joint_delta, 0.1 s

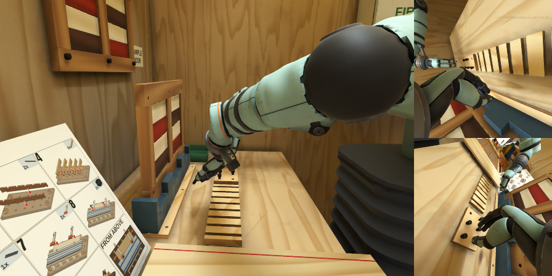R joints 15 31 5 101 99 -110 -28, 438 -290 85, 13 -4 -99, 28 96 0, 22, tips 12 22 105, 18 57 105, 4 57 105. L joints 73 34 -83 87 84 -38 -55, 522 -20 98, 66 -10 -74, 44 85 28, 5, tips 12 -30 104, 18 -44 104, 4 -50 105. Torso joints 316. Base. Camera 451 593 353, 9 -97 -24, -100 -9 -1

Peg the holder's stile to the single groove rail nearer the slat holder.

R497490496479489502468501t500500500i500500501m500500500 L467537505538366536499495t499497499i500500500m500504498 B500500500
